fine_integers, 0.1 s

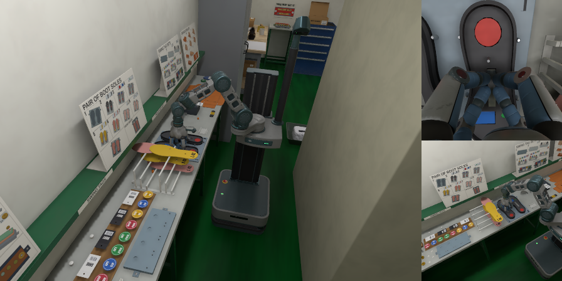R 379 -435 894, 0 4 -100, 70 -71 -2, 13, tips 0 -16 157, 15 0 156, 0 16 156, -16 0 156. Base. Camera 1645 -35 1855, -82 -13 -56, -20 98 5
37928,-43514,89362,-28747,-11811,-258,1324,0,-1634,15696,1500,0,15619,0,1590,15596,-1563,0,15640,0,0,0

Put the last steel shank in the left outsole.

37935,-43569,89383,-28749,-11812,-260,0,0,-1260,15504,937,0,15361,0,1042,15343,-952,0,15361,-11,-1,0
